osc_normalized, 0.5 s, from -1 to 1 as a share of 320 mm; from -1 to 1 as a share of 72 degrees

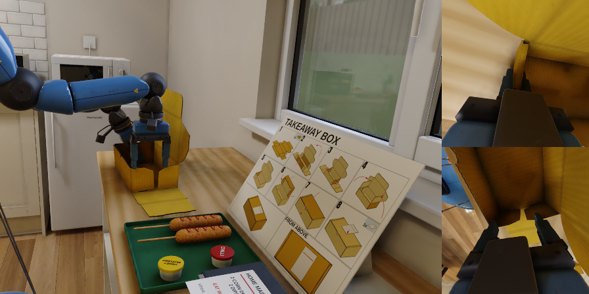R 556 -113 88, -1 0 -100, 100 2 -1, 80. L 566 147 25, 45 4 -89, 9 -100 0, 15. Base. Camera 373 -1096 417, 36 89 -26, 93 -36 7

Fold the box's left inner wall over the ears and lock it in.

[0.000, 0.000, 0.000, 0.000, 0.000, 0.000, -0.70, 0.002, 0.002, 0.044, -0.004, 0.000, -0.004, 0.80, 0.000, 0.000, 0.000]
